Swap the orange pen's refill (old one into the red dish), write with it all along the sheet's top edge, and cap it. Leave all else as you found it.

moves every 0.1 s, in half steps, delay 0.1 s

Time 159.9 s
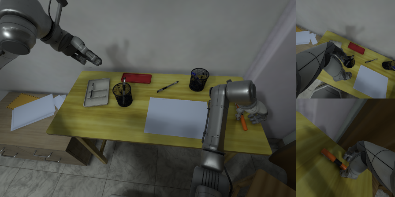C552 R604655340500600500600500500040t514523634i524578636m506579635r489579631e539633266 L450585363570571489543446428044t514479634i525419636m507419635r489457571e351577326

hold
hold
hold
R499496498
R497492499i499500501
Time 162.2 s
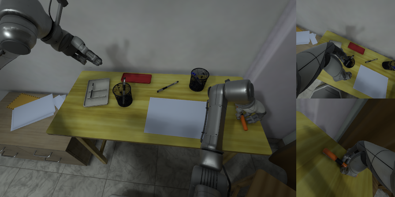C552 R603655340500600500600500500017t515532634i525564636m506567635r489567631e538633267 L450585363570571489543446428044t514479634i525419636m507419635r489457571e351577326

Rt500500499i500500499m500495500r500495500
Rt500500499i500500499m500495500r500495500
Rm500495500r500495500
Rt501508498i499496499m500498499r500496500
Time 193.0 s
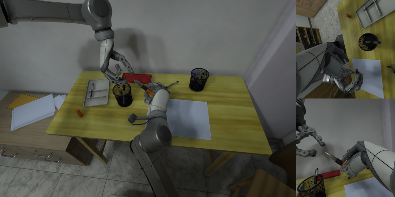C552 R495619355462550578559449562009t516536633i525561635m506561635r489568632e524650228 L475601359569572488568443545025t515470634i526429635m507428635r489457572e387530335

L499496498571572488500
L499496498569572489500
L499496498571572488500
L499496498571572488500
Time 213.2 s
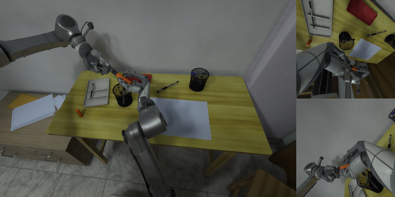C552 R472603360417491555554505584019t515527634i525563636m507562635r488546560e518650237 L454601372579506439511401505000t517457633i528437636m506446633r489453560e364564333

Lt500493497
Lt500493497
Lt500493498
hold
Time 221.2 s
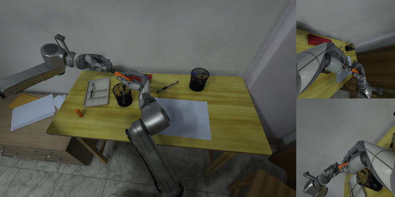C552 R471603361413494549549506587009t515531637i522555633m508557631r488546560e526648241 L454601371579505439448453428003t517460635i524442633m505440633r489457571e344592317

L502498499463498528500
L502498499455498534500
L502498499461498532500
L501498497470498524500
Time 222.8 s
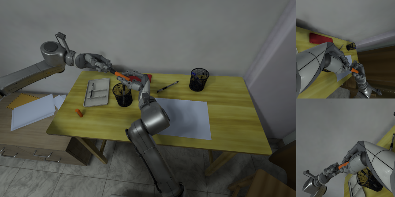C552 R471603361413494549549505587009t515531637i522555633m508557631r488546560e526648241 L454600371579506439448455428000t517456634i522444632m504436634r489457571e344590318

L501500497530502476500t503484494i500502499
L501500497516500487500
L501498497506500494500
Lt503487495
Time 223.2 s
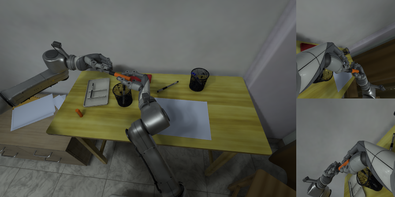C552 R471603361413494549549506587009t515531637i522556633m508557631r488546560e527648241 L454601372580506440442477422000t518451633i522440633m505447629r489457571e347601313

Lm500505497
Lm500506496
Lm500507496
R501498497500500500500 Lt501495498i500503500m501497504
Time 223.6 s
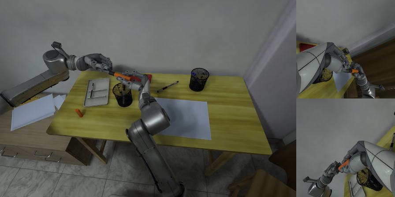C552 R471603361413494549548506587009t515531637i522556633m508557631r488546560e527648241 L454600372579505439442478422000t518451633i522440633m505449628r489457571e347602313

L502494499t497515501i503494503m502482509
L504488500t497518501i502490502m504475509
L504490500494500506500t497520501i502488501m502482503
L503496501484498513500t497517500i501490500m501491499
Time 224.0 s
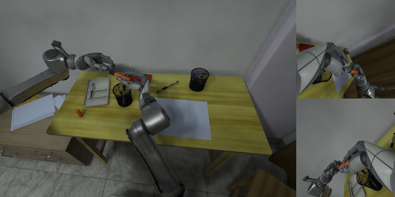C552 R471603361413494549548506587009t515531637i522555633m508557631r488546560e527648241 L454599372579505439442477422017t516464634i525432635m507429636r489457571e347602313

L503500501479498516500t499508500i501495500
L500502500478498517500t500502500m500499500
L500500500478498517500
L502502499479498519500
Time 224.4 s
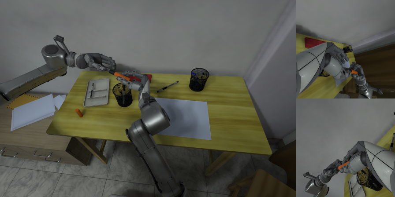C552 R471603361413494549548506587009t515531637i522555633m508557631r488546560e527648241 L454600372580505440447458426034t514475634i526425635m507424635r489457571e346595316

L500502496480500517500
L497502492480500517500
L494502490479498519500
L492500488478498517500
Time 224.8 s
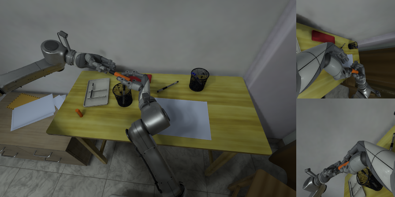C552 R471603361413494549548506587009t515531637i522555633m508557631r488546560e527648241 L454601372579505439454441434033t515474634i526425635m507424635r489457571e345588319

L495500489478498517500
L496498491480500517500
L498496494487500513500
L500498496494500506500
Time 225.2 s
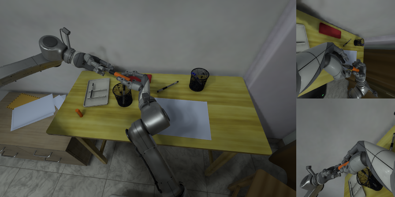C552 R471603361413494549548506587009t515531637i522555633m508557631r488546560e527648241 L453601370579505440462426444033t515474634i526425635m507424635r489457571e343582321

L501498497
hold
Lm500501500
R501498497500502500500 Lt501496500i500503500m500504500
R498496494499506498500 Li500504500m500505500
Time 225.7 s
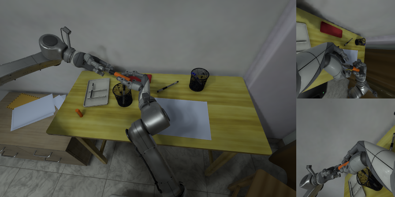C552 R471603361413494549549506587009t515531637i522555633m508557631r488546560e527648241 L453601370579506439463425445032t515474634i526425635m507425635r489457571e344580321

R496496491498510497500 Lt501496500i500504500m500505500
R495494489496514498500e464508492 Lt501497500i500504500m500504500
R497496488496512498500e472506494 Lt500501500i499500500m499501500
R497496492499510498500e482504497 Lt501489497i499505499m499506498r500500499
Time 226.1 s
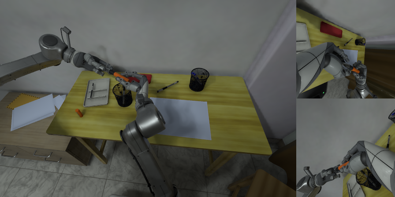C552 R470602359417497556555507583009t515531637i522555633m508557631r488546560e521649239 L452601370579506439463425445022t515469634i526431635m507431635r489457571e344580321

R500496496 Lt500499500i500501500m500501500r500500501
R501496497500502500500 Lt500498500i500501500m500502500r500500501
Lt500488497i499506498m500506498r500500498
Lt500502501i500500501m500498500r500500499
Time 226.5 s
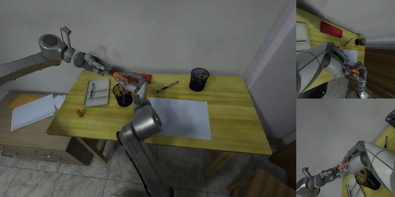C552 R470602359419498559558507581009t515531637i522555633m508557631r488546560e519650239 L453601370579506439463425445016t516465633i525432635m507434635r489457572e344580321

Li501497501m500499501r500500501
Lt499502501i501498501m500500501r500500501
Lt501491497i500504498m500506498r500499498
L501498497498500501500t500501500i500501500m500500501r500500499
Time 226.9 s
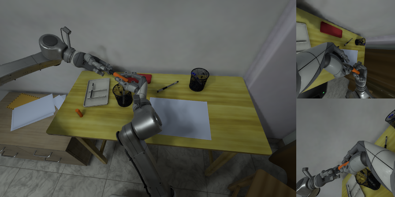C552 R470602359419498559558507581009t515531637i522555633m508557631r488546560e519650239 L453601370579506439463425445015t516465634i526432635m507435635r489457571e344580321

Lt500500501i500502501m500501501r500500501
L501498497500500500500t499505502i500502501m500498501
Li500505500
Li500506500
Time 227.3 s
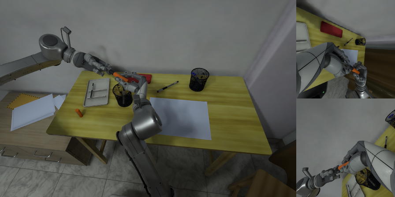C552 R470602359419498559558507581009t515531637i522555633m508557631r488546560e519650239 L452601370579505439464424446013t516465634i526436636m507436635r489456571e344580321

Li500506500
Lt501493499i499502499m500503499
Lt501486496i499504497m500506497r500500497
Lt502482494i498506496m500508496
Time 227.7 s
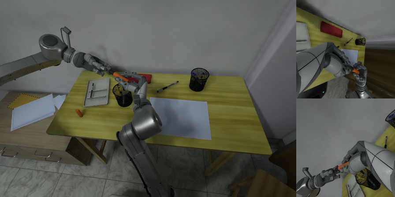C552 R470602359419498558558507581009t515531637i522555633m508557631r488546560e519650239 L452601370579505439464424446009t516463634i526439636m507437635r489456571e344580321

Lt500491497i499507497m500503499r500500497
Rt503518496 Lt500493498i498508497r500500497
Rt508538485 Lt500492498r500500497
Lt500491497i498509497m500503499r500500497
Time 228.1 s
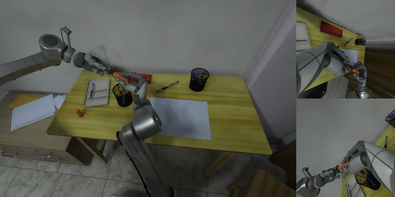C552 R470602359419498559558507581009t515530637i522554633m508556631r488546560e519650239 L452601370579505439464424446005t517460634i526438635m507439634r489456567e344580321

Lt500491497r500499497
Rt507536486i500486493 Lt500490497r500499497
Rt507535486i500485493m497488494 Lt500490497r500499497
Lt500490497r500499497
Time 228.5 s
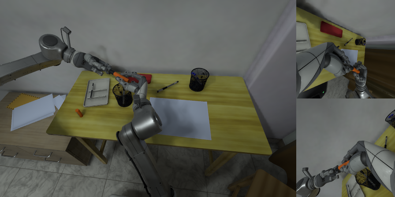C552 R470602359419498559558507581008t516533636i523556634m509559631r488546560e519650239 L452601370579505439464424446005t517461634i526439635m507440633r489455563e344580321

Lt500489497
Rm499489495 Lt500489497r500499499
Rm500491495 Lt500489497
Lt500489496
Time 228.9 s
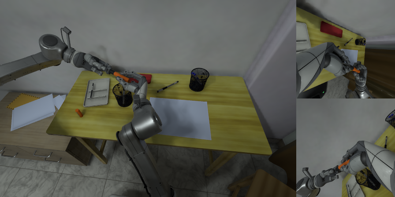C552 R470602359419498559558507581006t516535636i525557634m506558632r488546560e519650239 L452601370579505439464424446005t517461634i526439635m507440634r489454560e344580321

Rm499491495 Lt500489496
Lt500489496
Rt506532487 Lt500489496m499503499
R500500496 Lt501480492i497513495m499507497
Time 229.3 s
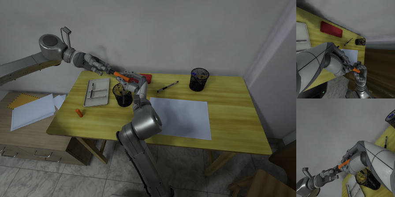C552 R470602359419498559558507581006t516535636i526557634m507559632r488546560e519650239 L452601370579505439464424446005t517461634i526439635m507440634r489454560e344580321

R498500494e509498499 Lt502472488i496517494m499511495
R498500494e513498501 Lt502473488i496517493
Lt502472487i496519492m500510495
Lt502468484i496521490m500512493
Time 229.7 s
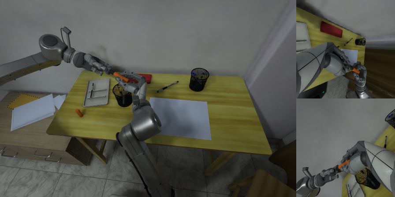C552 R469602358419498559559507581006t516535636i526557634m506558632r488546560e520650238 L452601370579505439464425445003t517459633i526439636m506442633r489454560e344580321

Lt503464481i495523489m499514492
L502496499492500505500t502468484i493519491m498512493
L502498499481498515500t502480490i494511496m500506498r500499499
L503498498465498527500t501480489i496515493m501502500
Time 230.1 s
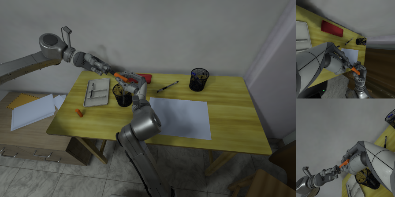C552 R469603358419498559559507581007t516536636i526557634m506560632r488546560e520650238 L452601370579505440466421449000t520445628i524443634m505453627r489454560e344580322

L503496498453498538500t502476486i497520491m500504499
R501498497 L502496496454498536500t502475485i497523489m500505498e545450533
L502498496472498523500t502475485r500500501
L502498496489500509500t502475485i495525489
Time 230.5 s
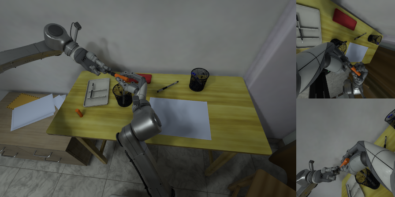C552 R470603358419498559559507581007t516536635i526557634m506560633r488546560e520650238 L452601370580505440487404475000t520443628i526440636m505456627r489453560e350570327

Lt502475485m500503499
Lt502477486m500501500
Rm500490495 L501498497500500500500t501484491i493521491m500498502r500500499
Rt505526491 Lt500491496i494517494m500495504r500499498
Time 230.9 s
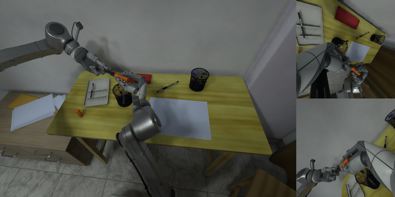C552 R469603358419498559558507581006t516536635i526558634m506560633r488546560e520649238 L452601370579505440489403477000t520442629i528440636m505459626r489453560e351569328

Rt503514497 Lt499495498i495516494m501493504r500500499
Rt504522494 Lt500492496i496518493m500496502
Rt506530491 Lt501486493i495519492m500499500
Rt507536487i497487494 Lt501482491i494521492m500502499r500500501
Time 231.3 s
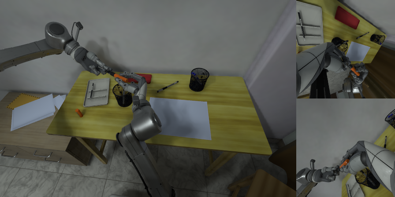C552 R469603358419498559558507581007t516534636i525555634m507559632r488546560e520649238 L452601370580505440489403477000t520444630i528441637m506455629r489453559e351569328

Rt508539483 Lt501485492i493519493
Rt509542480 Lt499493497i492512496m500497502
Lt499494497m500497502
Lt500492497i492513495m500498502
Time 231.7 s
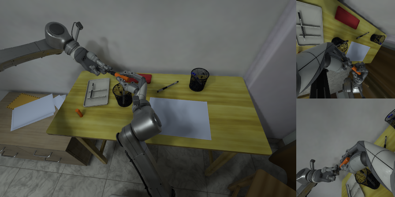C552 R469603358419498559559507581004t517540635i529557635m508564634r488546560e520649238 L452601370580505440489403477000t520444630i530443637m506455629r489453560e351569328

Rt501505498m498484492 Lt500489495i493517494m500500501
Rt501505498i493486494m498482492 Lt501485493i494517493m500502500
Rt502508497i494487494 Lt501486493
Rt503517495i496492496m499487494 Lt500490495i495514494m500498501
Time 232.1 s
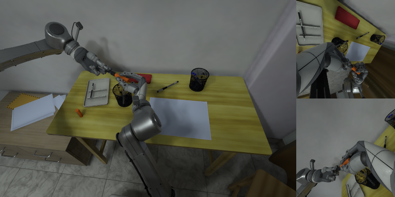C552 R469603358419498559559507581005t516536635i526552633m507561633r488546560e520650238 L452601370580505440489403477000t520445631i527443636m506456630r489453560e351569328

Rt505526492i498495498m500490495 Lt500489495i495514494m500498501
Rt506532489i503510504 Lt499499500i496510497m501494503
Rt506533488i503512504 Lt500495498i495511496m501496502r500501501
Rt507533486i503512503 Lt499497499i495510496
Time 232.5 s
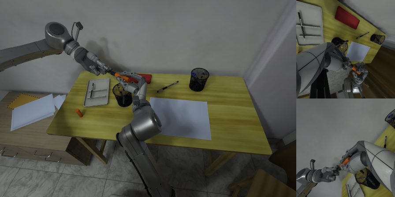C552 R469603358419498559559507581005t517541635i529559636m509566635r488546560e520649238 L452601370580505440489403477000t520445631i528441637m506454631r489453560e351569328

Rt507532485 Lt499497499i496510496m500497502r500501502
Ri501500501 Lt500494497i495512495m500499501r500501502
Rt506527486 Lt500491496i495514495m500501500
Lt501487494i494516494m500502499
